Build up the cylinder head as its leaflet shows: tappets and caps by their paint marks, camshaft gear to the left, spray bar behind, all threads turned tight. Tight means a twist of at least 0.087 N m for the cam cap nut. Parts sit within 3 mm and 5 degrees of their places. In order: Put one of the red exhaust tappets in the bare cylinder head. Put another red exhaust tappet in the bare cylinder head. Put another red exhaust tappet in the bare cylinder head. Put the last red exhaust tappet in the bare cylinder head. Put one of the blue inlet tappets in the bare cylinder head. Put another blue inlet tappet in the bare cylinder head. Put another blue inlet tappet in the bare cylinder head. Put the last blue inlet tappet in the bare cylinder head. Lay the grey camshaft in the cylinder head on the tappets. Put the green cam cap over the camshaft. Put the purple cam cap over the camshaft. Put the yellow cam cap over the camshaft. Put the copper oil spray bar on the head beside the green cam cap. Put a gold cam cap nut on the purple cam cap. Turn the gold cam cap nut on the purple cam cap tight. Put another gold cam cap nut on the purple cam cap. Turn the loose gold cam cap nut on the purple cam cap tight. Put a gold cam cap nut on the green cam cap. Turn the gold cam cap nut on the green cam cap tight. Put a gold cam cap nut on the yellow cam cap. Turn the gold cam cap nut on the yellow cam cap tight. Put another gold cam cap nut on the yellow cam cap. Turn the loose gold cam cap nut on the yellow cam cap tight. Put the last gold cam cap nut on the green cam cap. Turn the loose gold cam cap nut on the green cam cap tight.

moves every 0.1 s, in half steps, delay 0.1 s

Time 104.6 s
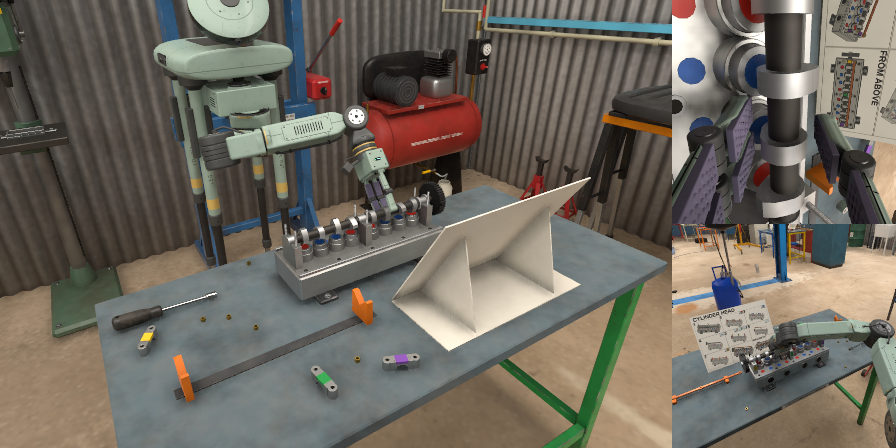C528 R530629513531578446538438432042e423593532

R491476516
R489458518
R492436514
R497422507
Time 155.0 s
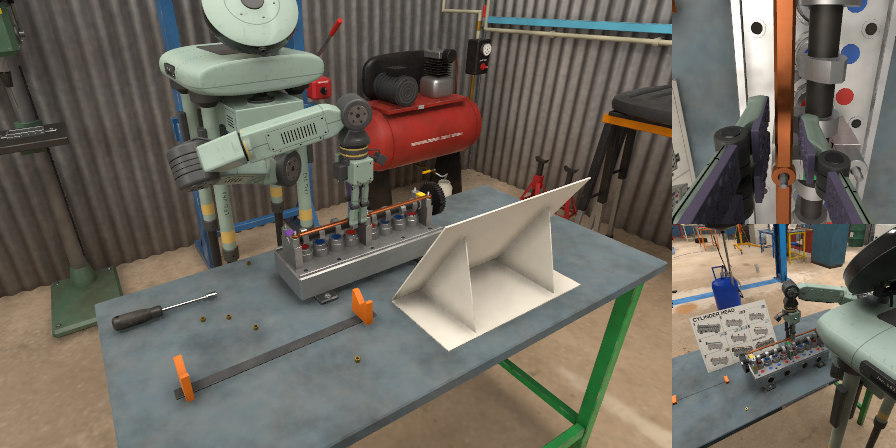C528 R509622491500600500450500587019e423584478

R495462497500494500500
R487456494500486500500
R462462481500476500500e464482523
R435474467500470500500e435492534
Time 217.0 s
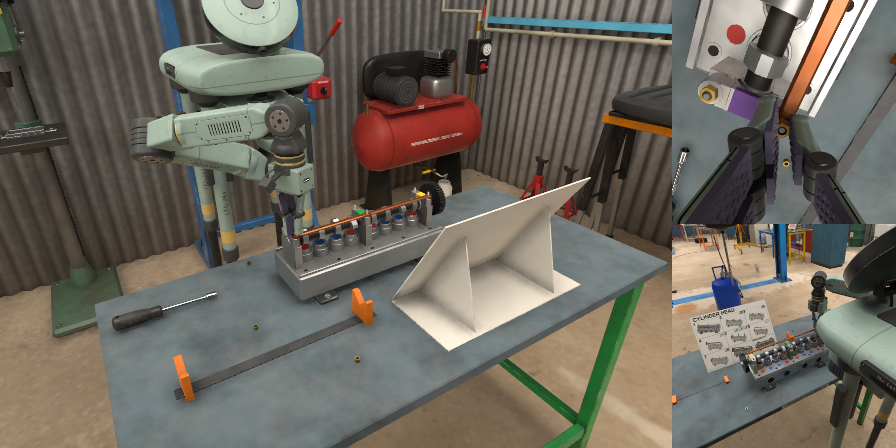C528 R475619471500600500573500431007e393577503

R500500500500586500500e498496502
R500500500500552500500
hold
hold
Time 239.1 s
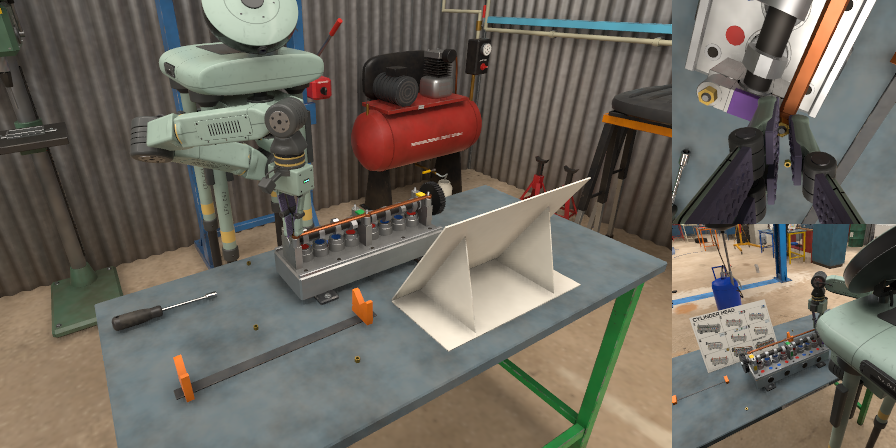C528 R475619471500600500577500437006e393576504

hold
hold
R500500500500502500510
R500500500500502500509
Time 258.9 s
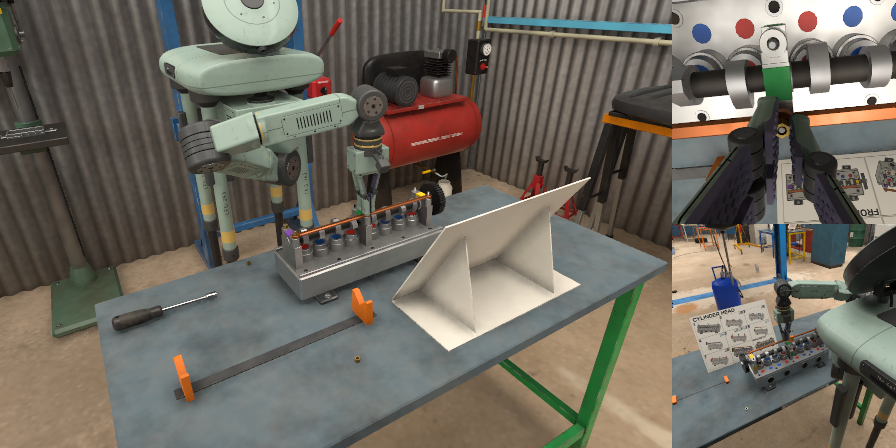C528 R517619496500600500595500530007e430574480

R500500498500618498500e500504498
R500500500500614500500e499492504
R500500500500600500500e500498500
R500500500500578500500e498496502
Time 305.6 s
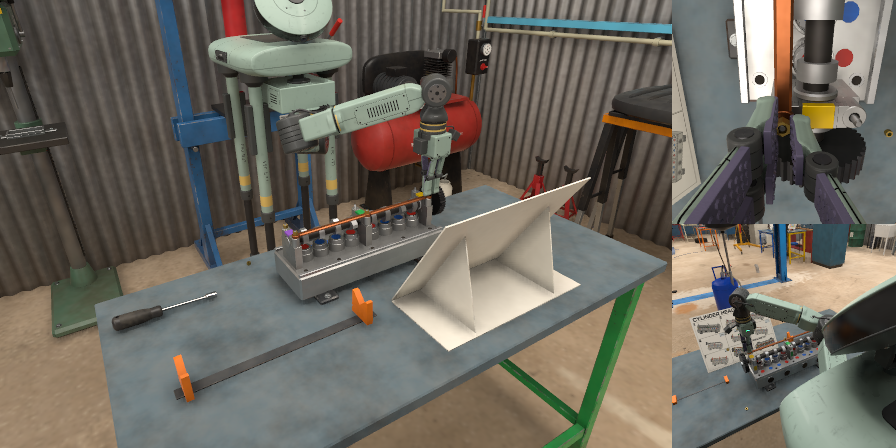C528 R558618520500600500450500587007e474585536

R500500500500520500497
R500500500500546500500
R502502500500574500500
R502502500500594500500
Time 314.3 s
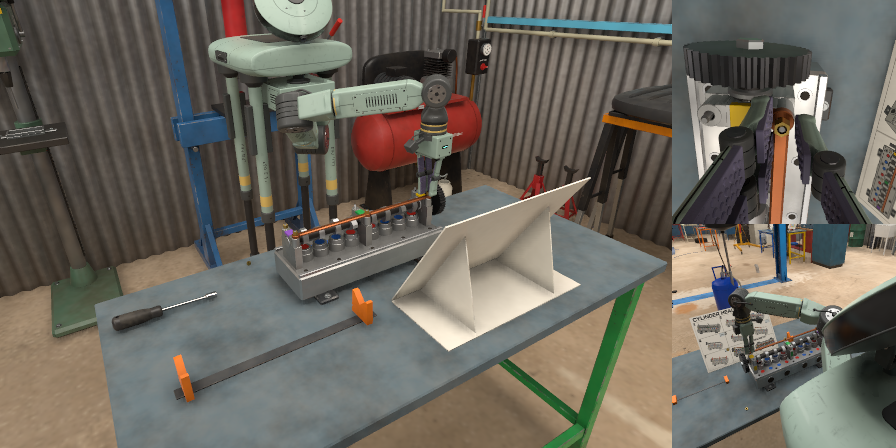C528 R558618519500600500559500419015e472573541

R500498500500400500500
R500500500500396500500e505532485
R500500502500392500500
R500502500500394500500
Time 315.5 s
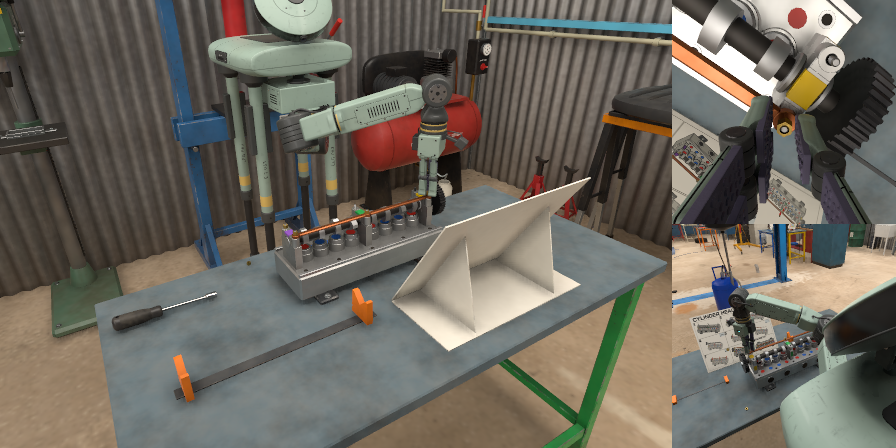C528 R558618520500600500531500595015e474585536

R500498500500400500500
R500502500500416500500e500504498
R500502500500438500500e493480507
R498498502500468500500
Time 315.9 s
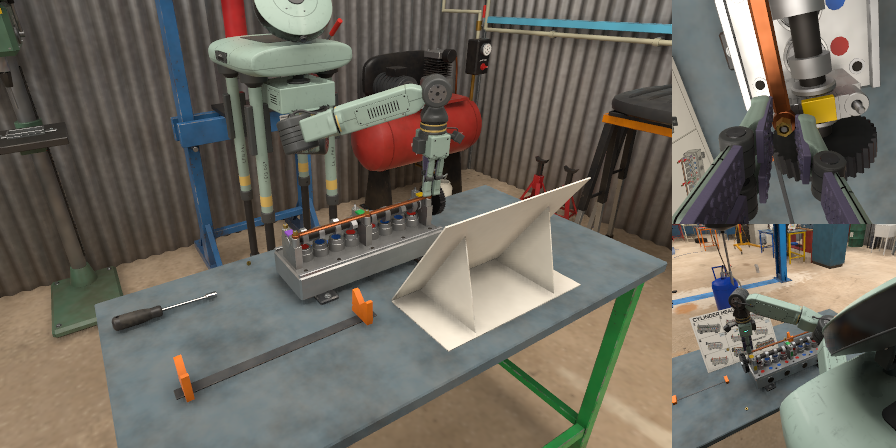C528 R558619519500600500462500593015e474585536

hold
hold
R500502498500502500492
R500500500
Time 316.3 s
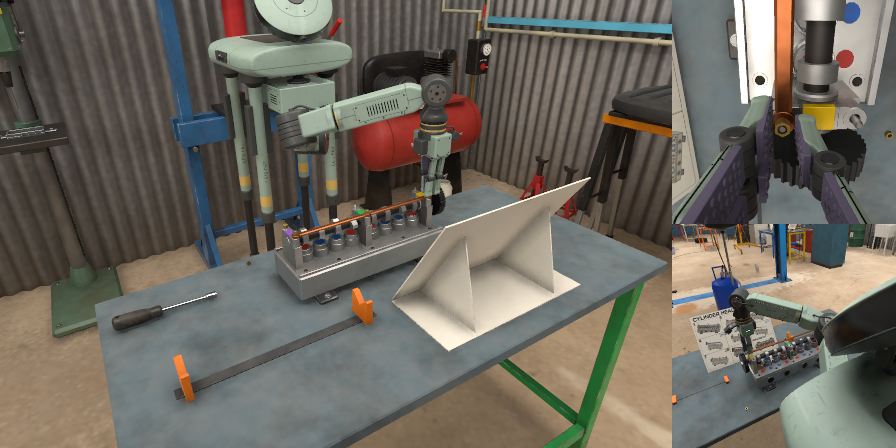C528 R558618520500600500449500586015e473583537

hold
hold
hold
hold
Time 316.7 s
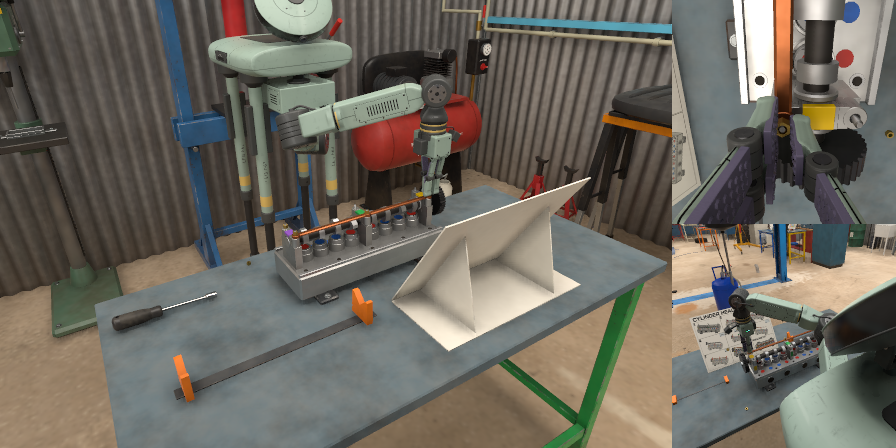C528 R558618520500600500450500587007e473583537

R500500500500502500497
R500500498500520500500
R500502498500546500500
R502502498500574500500
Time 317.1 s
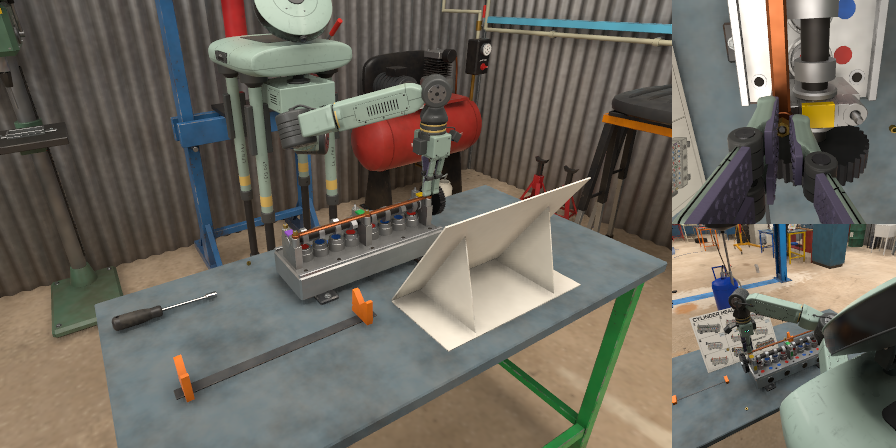C528 R558618520500600500458500591007e473582537

R502502498500594500500
R502502498500604500500
R502502498498608500500
R502502498498606500500
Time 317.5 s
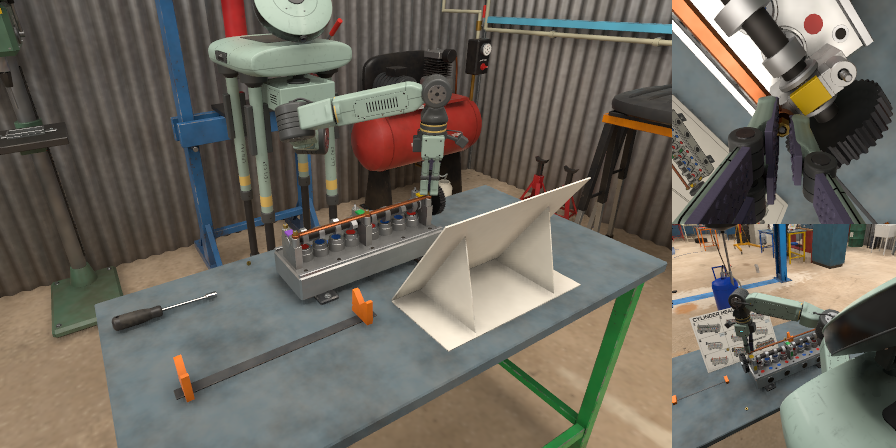C528 R558619520500600501523499597006e473578539

R502502498498608500500e499488506
R502502498500608500500e500496502
R500502498500608500500e500500500
R500502498498606500500e500504498
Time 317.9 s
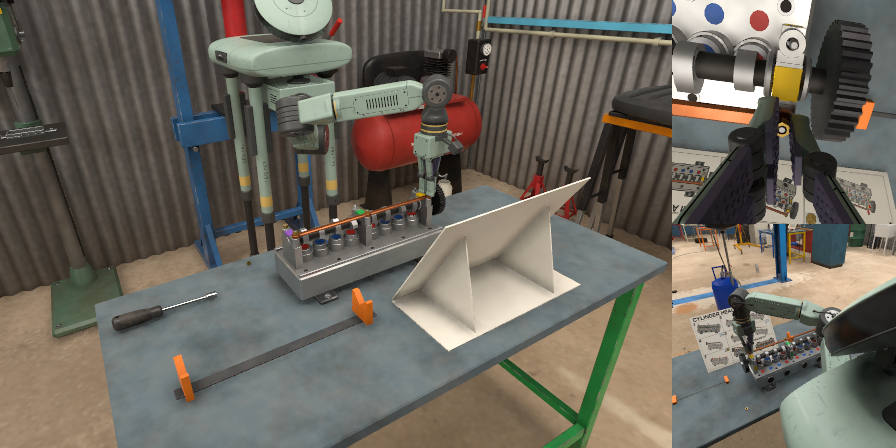C528 R559619520500600501585500553006e473575540

R499502496498608500500
R500502498500608500500e500500500
R500502498500608500500e500500500
R500502498500606500500e500502498
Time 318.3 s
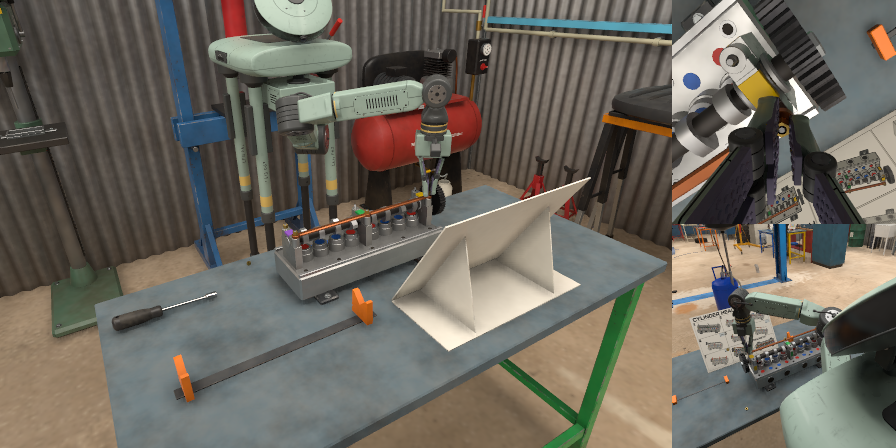C528 R559619520500600500598500479006e473575541

R500502498498604500500e500504498
R500502498500592500500
R500502498500574500500
R500502498500546500500
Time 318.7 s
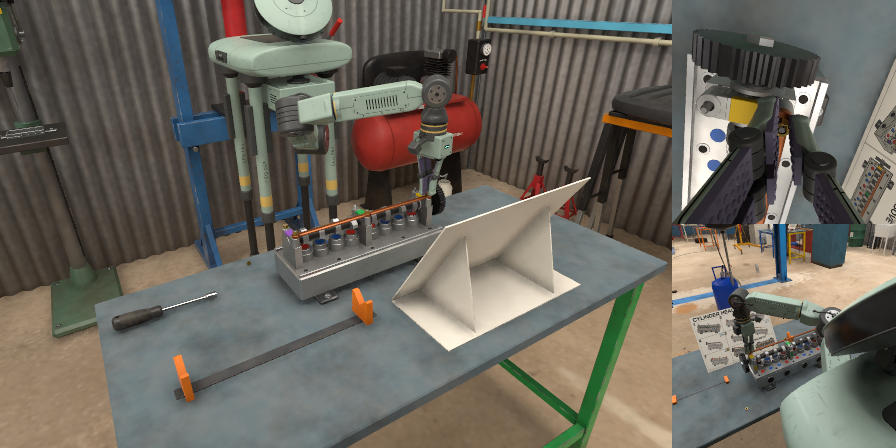C528 R559619519500600500562500421006e473575540

R500502498500518500500
hold
hold
R500502498500500500508
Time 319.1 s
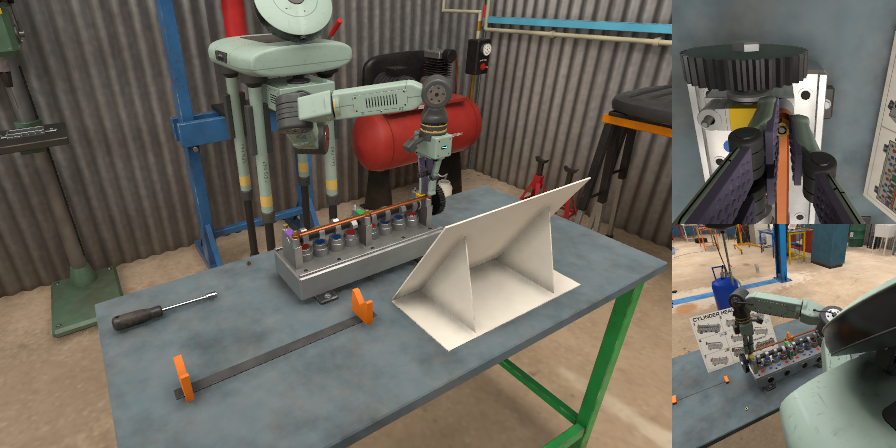C528 R558619519500600500550500413006e472573541

hold
hold
hold
R500500502498490500500
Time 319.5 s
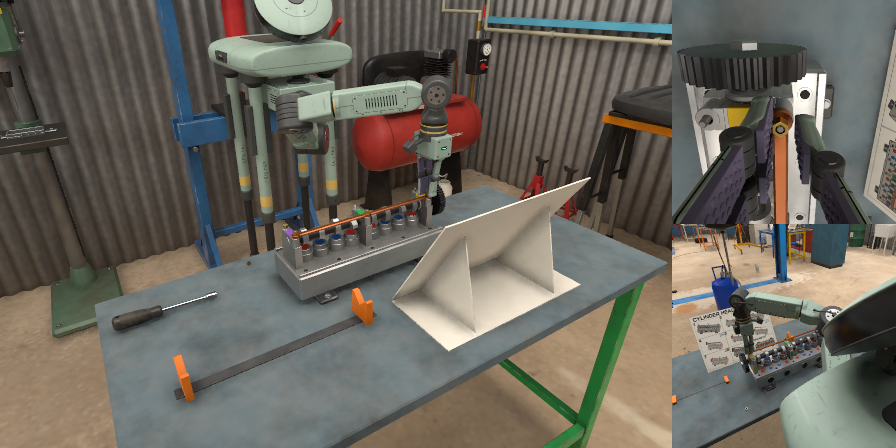C528 R558619519500600500550500413014e472573541

R500500502498466500500
R500500502500440500500
R500500502500414500500
R500500500500400502500
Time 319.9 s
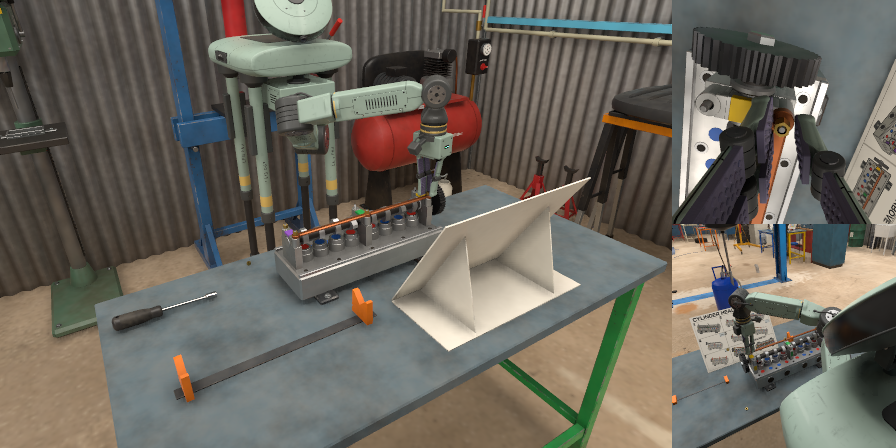C528 R558619519500600500573500432014e472575541

R500500500500394502500e506530487
R500500500500396500500
R500500500500394500500
R498500500500394500500
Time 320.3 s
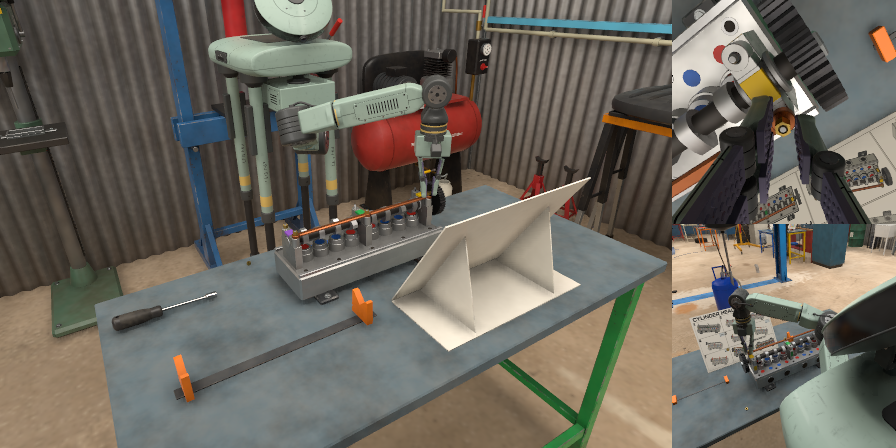C528 R558619519500600500600500501014e473580538

R500500500500394500500
R500500500500394502500e503514495
R500500500500394502500e502496502
R500500500500392500500
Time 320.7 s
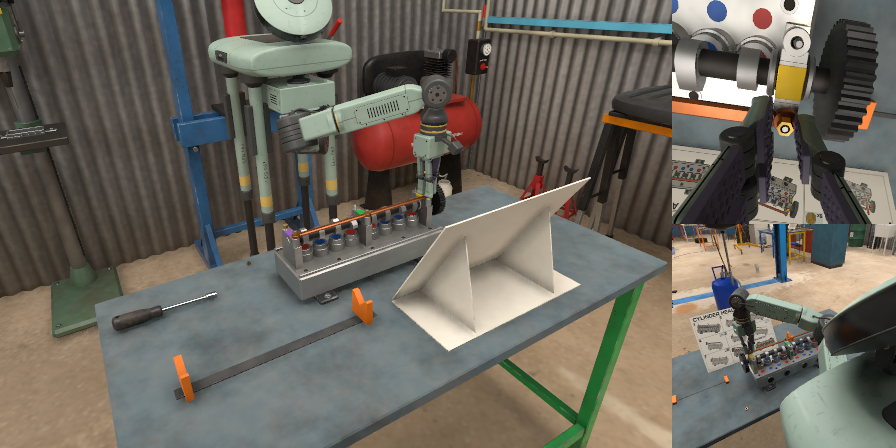C528 R558619519500600500571500570014e474584536

R500500500500394500500e498500500
R500500500500392500500e500498500
R500500500500392502500
R500500502500402500500
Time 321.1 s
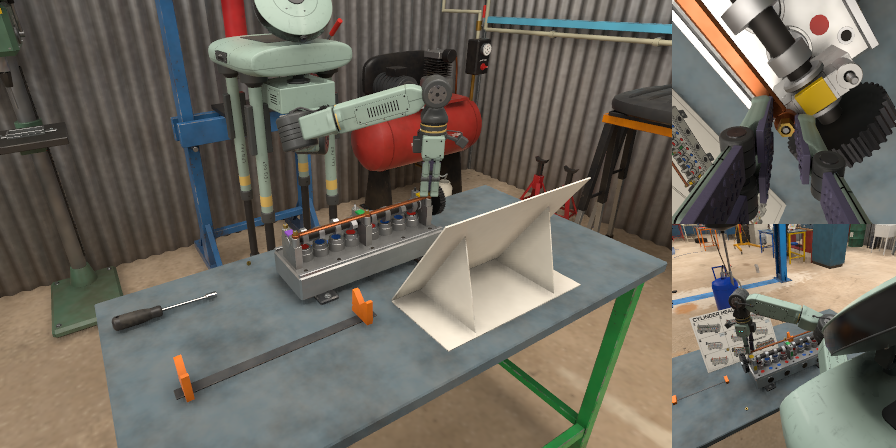C528 R558619519500600500503500600014e474584537

R500502502500416500500e496492503
R498500502500438500500
R498498500500468500500e497486505
hold
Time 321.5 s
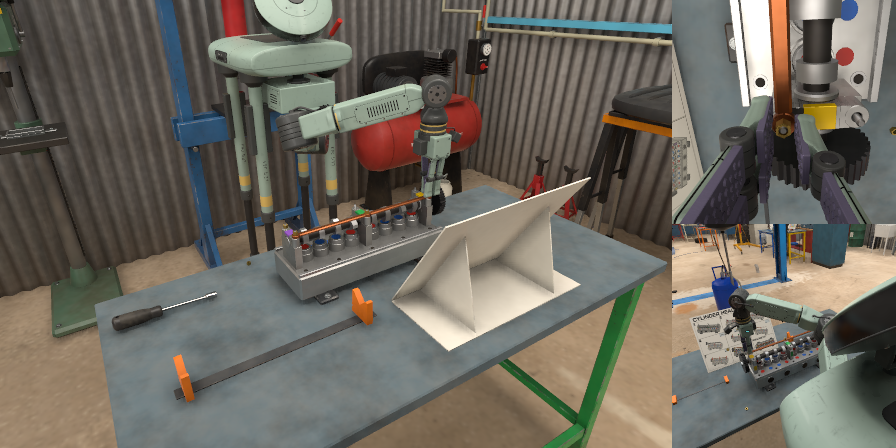C528 R558619520500600500451500587014e474583537

hold
hold
R500500500500500500492
R500500500
hold
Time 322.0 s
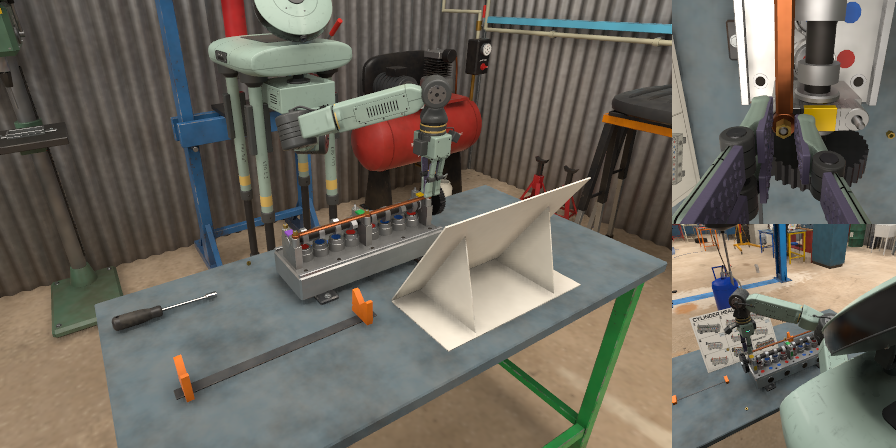C528 R558619520500600500450500587013e473583537

hold
hold
hold
R500498498500510500500
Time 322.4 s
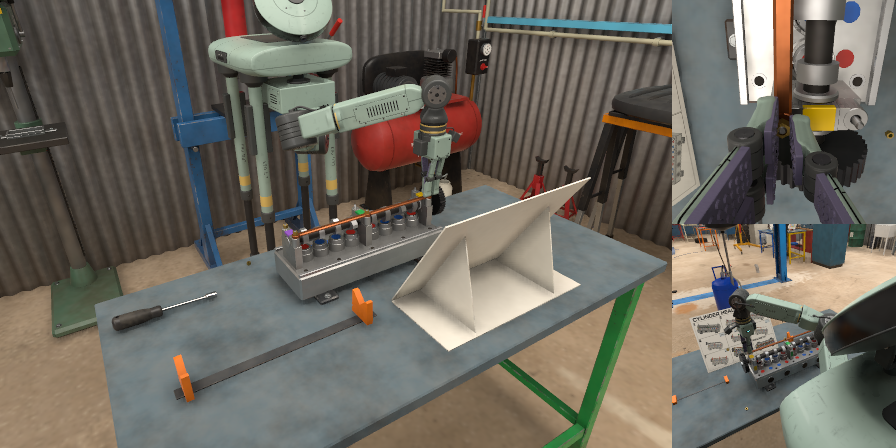C528 R558619520500600500450500587007e473583537

R500498500500534500500
R500496500498560500500
R502496500498584500500
R502496500500600500500
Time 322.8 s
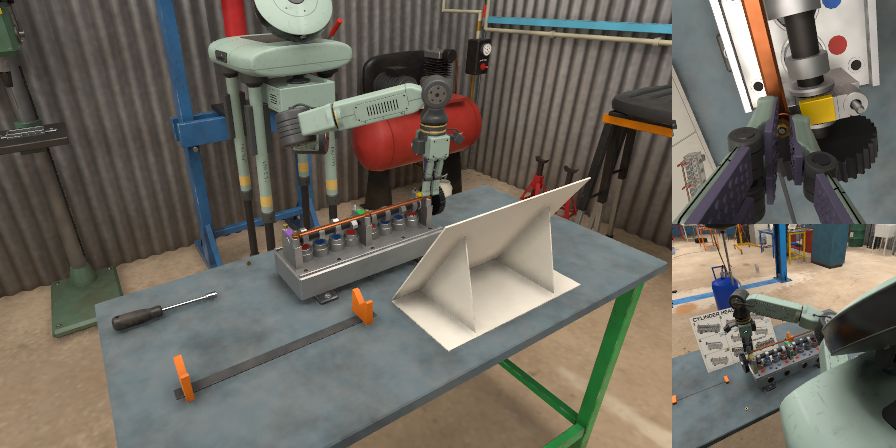C528 R558619520500600500478500598007e473581538

R502496500500606500500
R502496500498606500500
R500496500498604500500
R500496498498608498500e498496502
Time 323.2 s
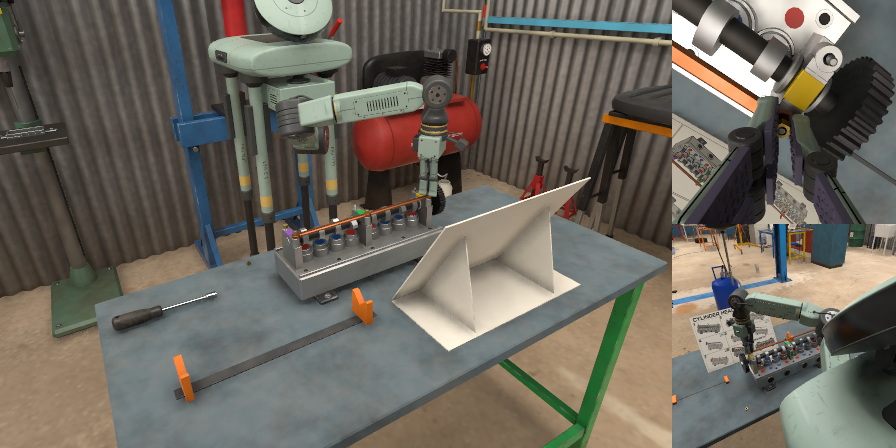C528 R558619520499600500551500586007e473576540

R500496498500606498500
R500496498500608500500e502500500
R500496498498606500500e502498500
R500498498498608500500
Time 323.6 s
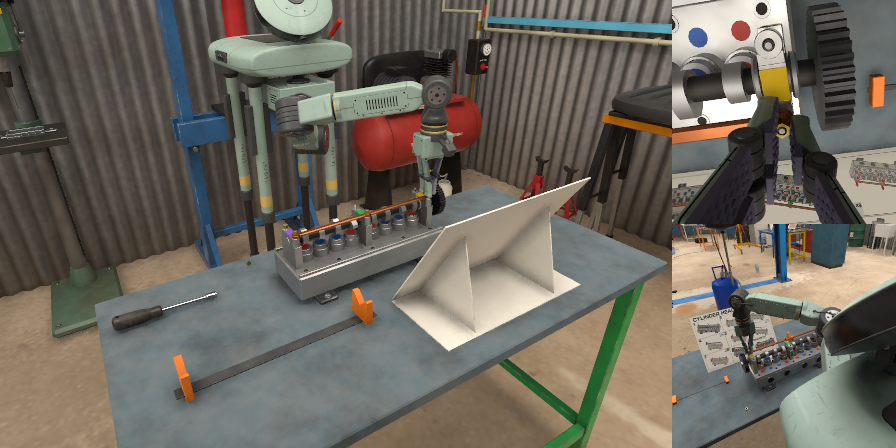C528 R559619520500600500596500526007e472575540

R500498498500606500500e500500500
R500498498500608500500e502502500
R500498500500604500500e502504500
R500498500498602500500e500502500
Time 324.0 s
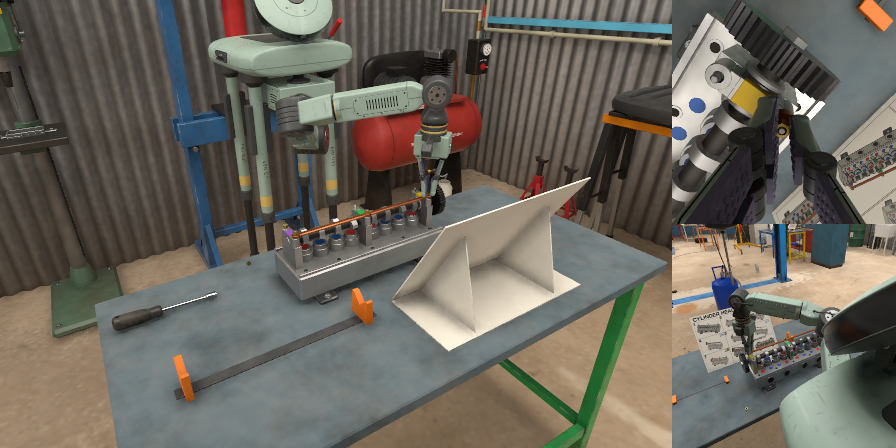C528 R559619519500600500588500453007e473575540

R500498500500586500500
R500498500500560500500
R500498500500530500500
R500498500500510500500
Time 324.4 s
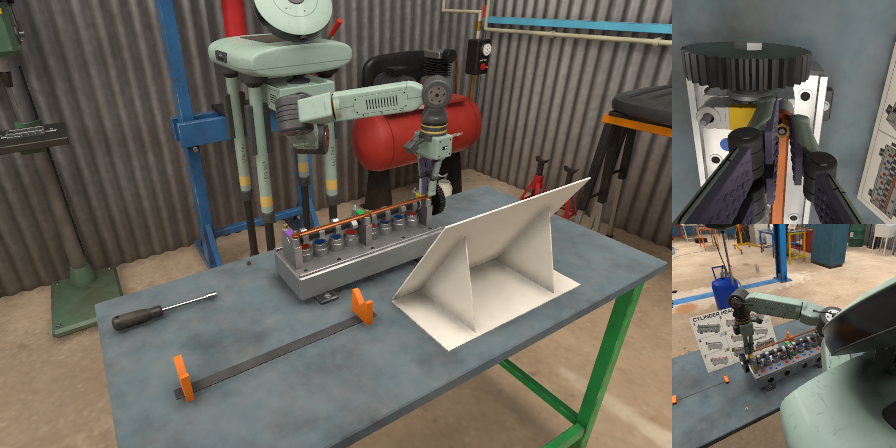C528 R558619519500600500551500414007e472574541

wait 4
R500496500
hold
hold
R500496500500500500508
hold
hold
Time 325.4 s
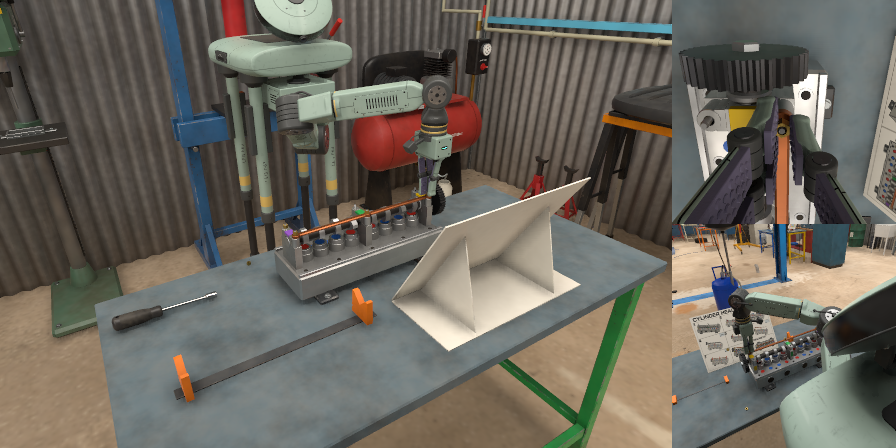C528 R558619519500600500550500413010e472574541

hold
R500500502500490500500
R498498502500466500500
R498498502500440500500
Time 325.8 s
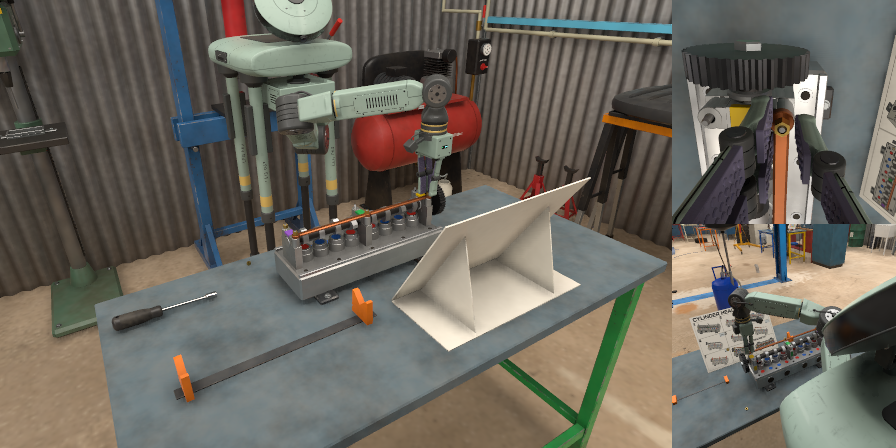C528 R559618519500600500554500416015e473574541

R498500500500416500500
R500500500500402500500
R500500500500396500500
R500500500500392500500
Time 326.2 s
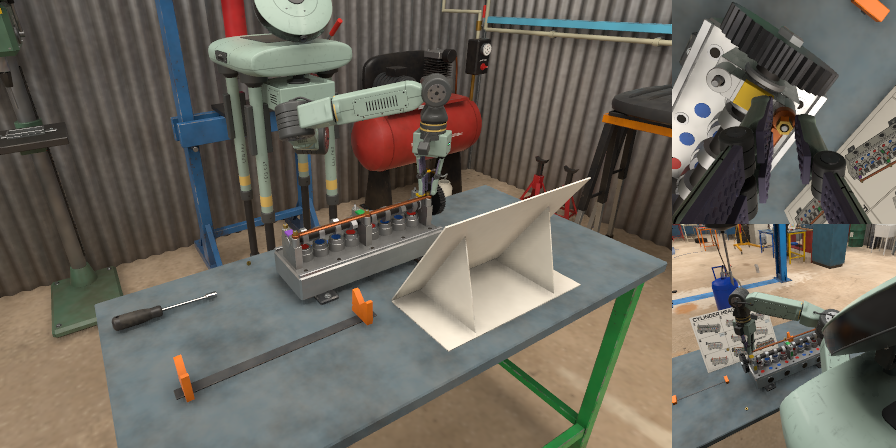C528 R558618520500600500593500464015e473577539

R500500500500394500500e508528488
R500500500500392500500
R500502500500394502500
R500500500498394500500e502504498
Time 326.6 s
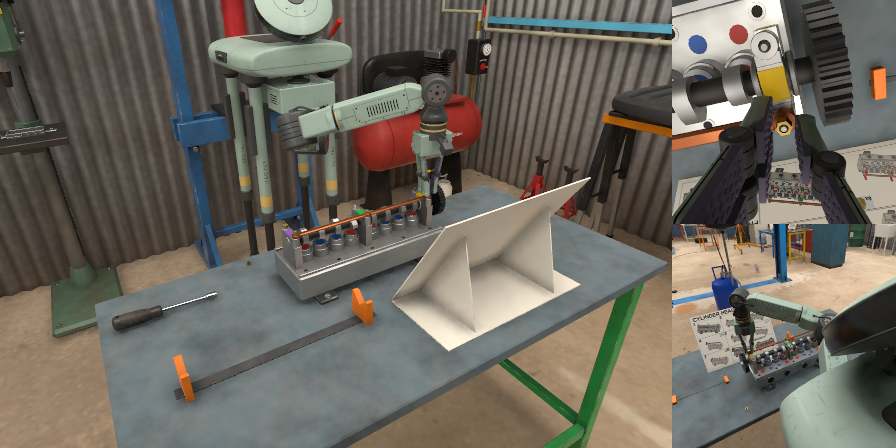C528 R558618520500600500592500539015e474583537

R500500500500396500500e500498500
R500500500500394500500
R500502500500392502500e500494502
R500500500500394500500
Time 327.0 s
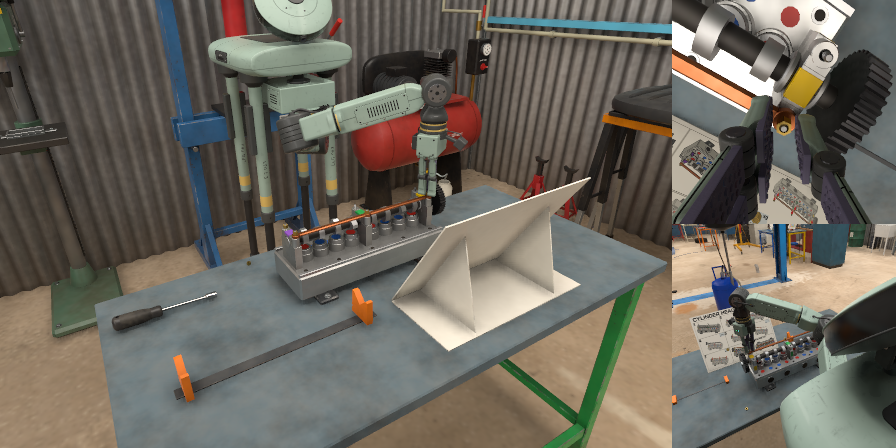C528 R558618520500600500540500591015e474585536

R500498500500394500500
R500500500500400500500e500504500
R500500500500416500500e495484507
R498498502500438500500
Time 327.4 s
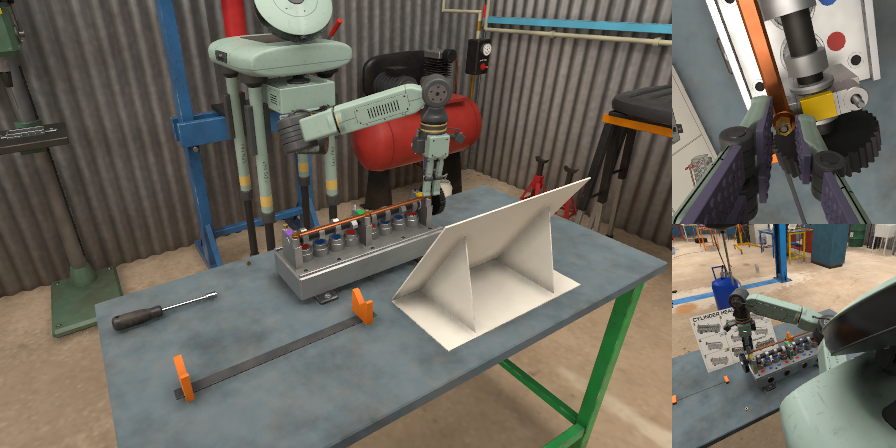C528 R558618520500600500469500595015e474585536

R498500502500468500500
hold
hold
hold
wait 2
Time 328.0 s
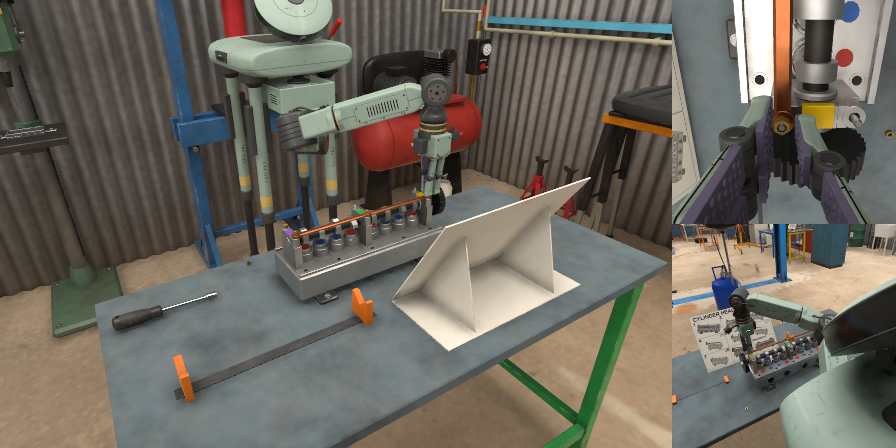C528 R558618520500600500450500587015e474584537

hold
R500502498
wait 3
R500500502500500500492
hold
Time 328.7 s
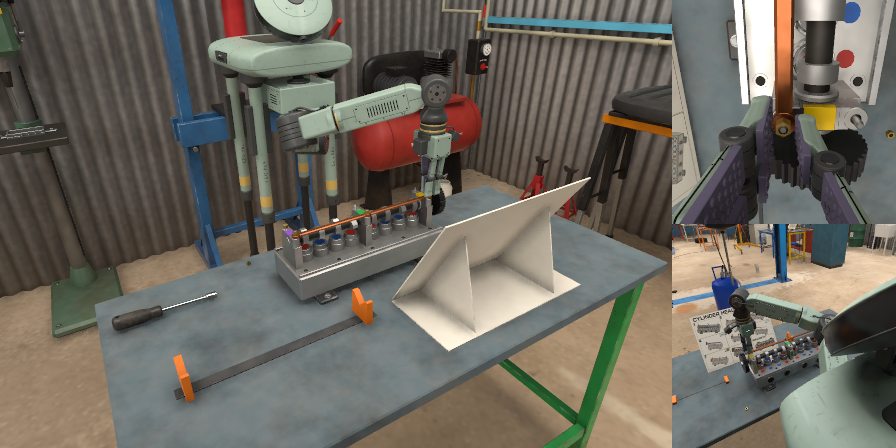C528 R558618520500600500450500587015e474584537

hold
hold
hold
R500500500500500500497
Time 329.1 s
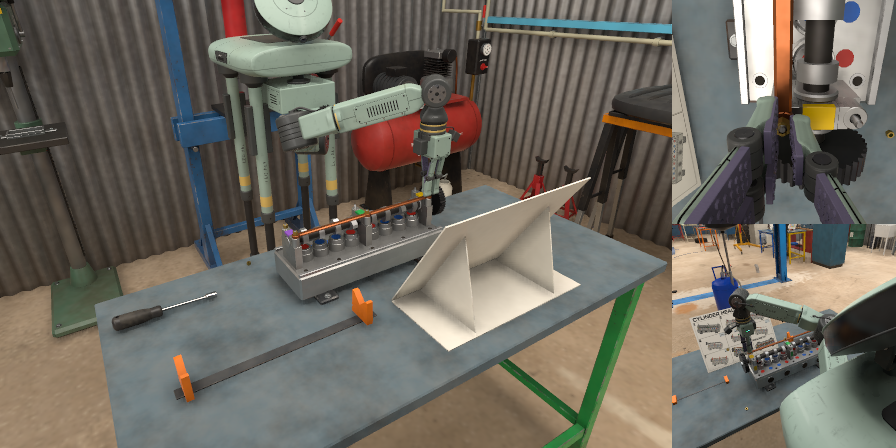C528 R558619520500600500450500587007e474584537

R500500500500510500500
R500500500500532500500
R500502500500560500500
R502502500500586500500
